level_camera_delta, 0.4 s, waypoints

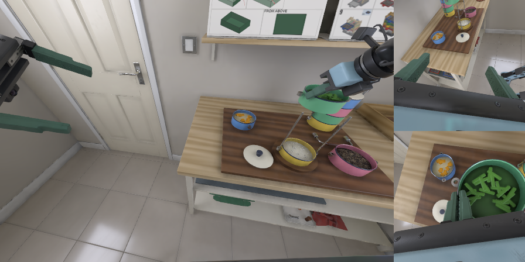R 359 196 377, -14 81 57, 97 0 24, 3. L -211 108 204, 84 49 24, 4 39 -92, 110. Base. Head -1 43. Camera 466, 0 68 73, 100 0 0

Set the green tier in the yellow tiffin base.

R487489437500488500497 L500500500500500500500
